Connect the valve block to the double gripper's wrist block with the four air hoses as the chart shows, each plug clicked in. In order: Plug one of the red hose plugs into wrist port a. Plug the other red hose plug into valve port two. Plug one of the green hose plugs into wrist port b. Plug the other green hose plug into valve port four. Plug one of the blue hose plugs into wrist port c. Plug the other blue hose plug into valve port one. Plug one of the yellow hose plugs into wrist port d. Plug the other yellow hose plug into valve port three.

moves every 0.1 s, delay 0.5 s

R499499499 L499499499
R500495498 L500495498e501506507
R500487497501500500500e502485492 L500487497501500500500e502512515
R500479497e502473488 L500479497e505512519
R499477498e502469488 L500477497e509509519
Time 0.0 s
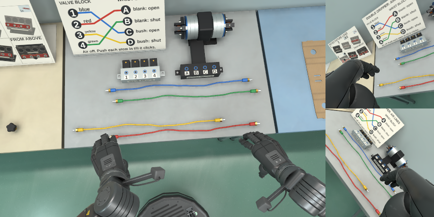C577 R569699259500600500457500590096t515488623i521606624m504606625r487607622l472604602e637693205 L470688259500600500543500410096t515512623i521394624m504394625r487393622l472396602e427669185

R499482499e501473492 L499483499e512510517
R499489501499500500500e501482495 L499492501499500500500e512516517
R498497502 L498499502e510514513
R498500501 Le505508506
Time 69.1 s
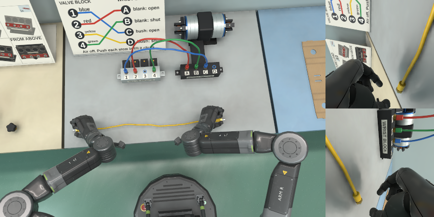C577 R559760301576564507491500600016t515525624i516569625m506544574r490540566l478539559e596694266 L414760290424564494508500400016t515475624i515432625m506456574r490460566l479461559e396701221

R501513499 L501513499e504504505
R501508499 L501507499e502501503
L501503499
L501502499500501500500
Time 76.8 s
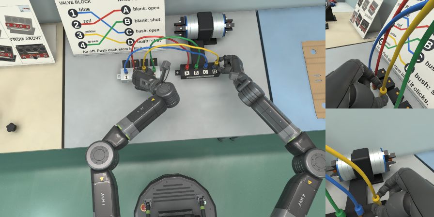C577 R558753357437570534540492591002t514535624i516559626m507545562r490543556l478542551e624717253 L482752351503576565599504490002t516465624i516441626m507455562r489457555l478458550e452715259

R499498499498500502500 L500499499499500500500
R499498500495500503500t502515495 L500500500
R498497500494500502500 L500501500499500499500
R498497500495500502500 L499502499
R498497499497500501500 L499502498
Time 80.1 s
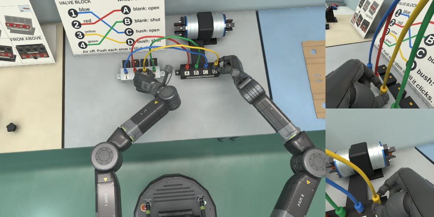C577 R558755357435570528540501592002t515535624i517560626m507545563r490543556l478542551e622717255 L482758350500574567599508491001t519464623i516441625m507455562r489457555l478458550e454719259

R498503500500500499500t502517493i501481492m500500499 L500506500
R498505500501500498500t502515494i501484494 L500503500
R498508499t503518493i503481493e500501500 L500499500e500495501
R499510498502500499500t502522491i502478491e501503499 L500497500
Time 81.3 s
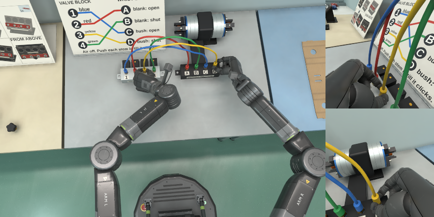C577 R558757357436570532540496591001t518536624i516559626m507545562r490543556l478542551e623718254 L482757351500576565599508491001t517464624i516441625m507455562r489457555l478458550e454717259

R499516497500500500500 L500498499
R499516496501500500500 L499499499
R499516496501500500500
hold
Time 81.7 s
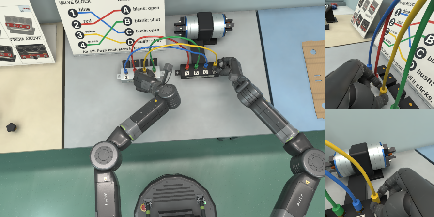C577 R558758357435569533540494591001t519536624i517558626m507545563r490543556l478542551e623719254 L482757351500576565599508491001t517464624i516441625m507455562r489457555l478458550e455717259

hold
hold
hold
R498508498
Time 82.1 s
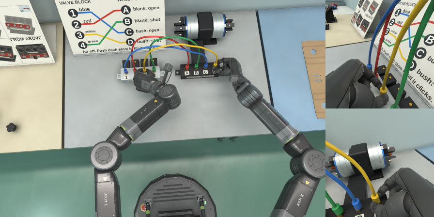C577 R558759357435568534540493591001t519536624i517558626m507545563r490543556l478542551e624721253 L482757351500575566599508491001t517464624i516441625m507455562r489457555l478458550e454718259

R498505498
R498501498498500499500
R498498498
R498497498 Lt503478491i504523490
R499496498 Lt502486496i502515495
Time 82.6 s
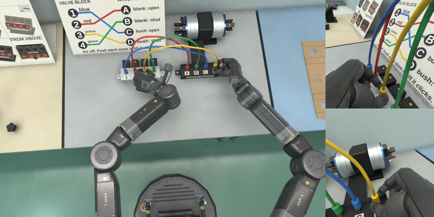C577 R558759357434566535540492591001t519536623i517559626m507545563r490543556l478542551e624722253 L482757351500575566599508491001t517465624i516441625m507455562r489457555l478458550e454718259

Lt502486495
Lt502482494i502519493
Rt502529487 Lt502486495i502514495
Lt503484494i503517493
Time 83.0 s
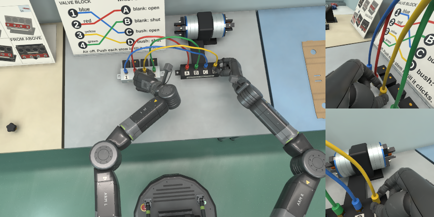C577 R558759357435568534540493591001t518536624i517559626m507545563r490543556l478542551e624721253 L482757351500576566599508491001t517465624i516441625m507455562r489457555l478458550e454717259

Rt502522491i504476490 Lt502490497i502511497
R499498498t500508498i501492498 Lt501497499i501504499
R499499498t500499500i501500500 Lt500501500i500499500
Rt500499500i501501500 Lt500501500
R499500499t500498499i500501499 Lt500501500i500498500
Rt500498499i500501499 Lt500502500i499498500
R499499499t500494500i500505499m500499502r500499501l500499501 Lt500505500i499495500m500500502r500501501l500501501
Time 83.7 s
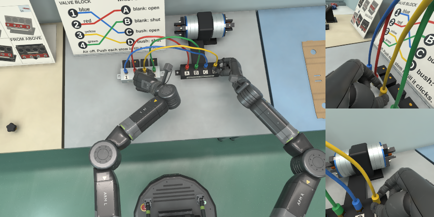C577 R558758357435568534540493591002t517535624i516559626m507545563r490543556l478542551e624720253 L482757351500576566599508491002t517465624i516441626m507455562r489457555l478458550e454717259

Rt499493501i499508500m500501504r500500503 Lt499504500m500503504r500501502l501503503
R500498499t498494501i499506500m500500505r500499504l501498505 L500499498i500498499m500500505r500501505l500501504
R503494497m500500506r500497505l501499504 L499493493t498500500m500502505r500501504l501502504
R508490494r500498506 L499486486m499500507r500501506l501501505
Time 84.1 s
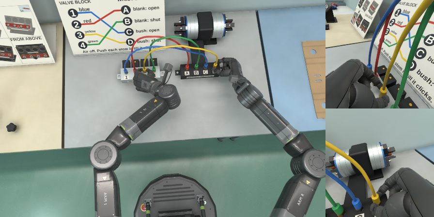C577 R558759357435568534540493591005t517533624i516562626m507545563r490543556l478542551e624721253 L482757351500575566599508491006t517467624i516438626m507455562r489457555l478458550e454717259

R515483490l500500502e514488491 L499477476t499500500
R520479487i500499500m499500502r500501503 L499474467500501500500m500499504r500501504l500499503
R522478485r500500502l500500502 L499477461500506500500r500500502l500500502
R521481484m500500502 L497485460500512500500m500499502r500500502e461493489
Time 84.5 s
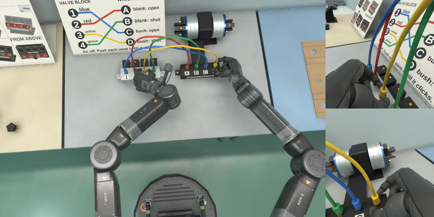C577 R558758356435568534540493591016t516526624i515569625m507545568r490542560l478540554e624721253 L482757350500576566599508491011t516472624i515435625m507456566r490458559l478460554e454717259

R519484485l500500502 L492489463500515500500e456493485
R518486486m500499501 L486489466499517500500e452493480
R517487486m500499501l501500501 L481489470499518500500e453494476
R518486486l501500501 L478486473500518500500e452493471
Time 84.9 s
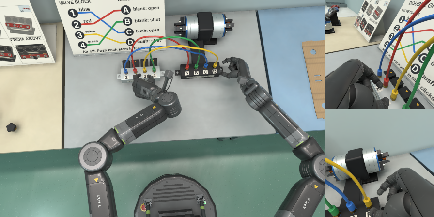C577 R565752353435568534540493591016t515525624i515569625m506545571r490541565l478539557e630717249 L482748340501575566599508489011t515471624i515434625m506457573r490460565l478461558e447714258

R518488486m500500501 L477486475500516499500e455493469
R516491487m500500501 L479487479500514499500
R513492490 L482490484499510500500
R509493493 L487492488500506500500
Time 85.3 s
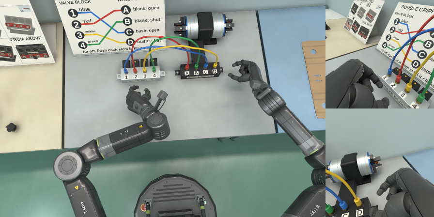C577 R574746347435568534540493591016t515525624i516568625m506544573r490540566l478539559e637713242 L480743325515575564594508468011t515471624i515434625m506456574r490460566l478461559e429712252

R505496496 L493495493
L497498497500501500500
hold
hold
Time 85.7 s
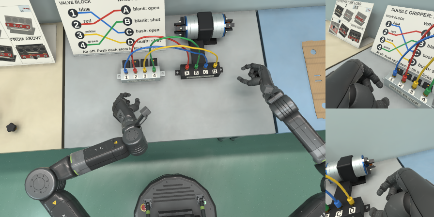C577 R581742342435568534540493591016t515525624i516568625m506544574r490540566l479539560e643711236 L471738315529575559585508448011t515471624i515434625m506456574r490460566l478461559e410709240

hold
hold
hold
hold
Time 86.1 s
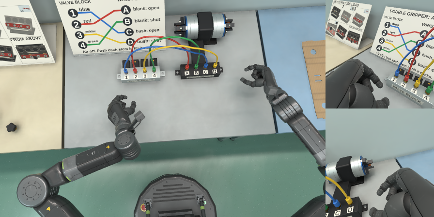C577 R583741341435568534540493591015t515525624i516568625m506544574r490540566l479539560e644710233 L469737313531575558583508445011t515471624i515434625m506456574r490460566l478461559e405708235

hold
hold
hold
hold
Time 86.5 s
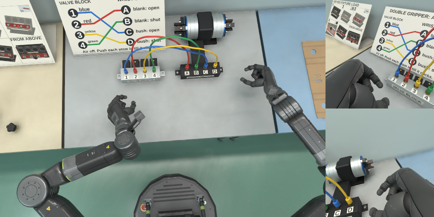C577 R583740341435568534540493591015t515525624i516568625m506544574r490540566l479539560e644710233 L469737313531575558583508445011t515471624i515434625m506456574r490460566l478461559e405708235

hold
hold
hold
hold
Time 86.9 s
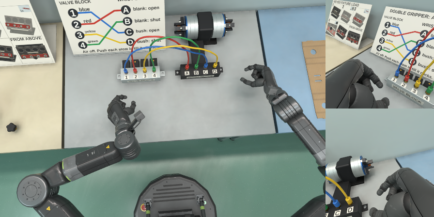C577 R583741341435568534540493591015t515525624i516568625m506544574r490540566l479539560e644710233 L469737313531575558583508445011t515471624i515434625m506456574r490460566l478461559e405708235

done
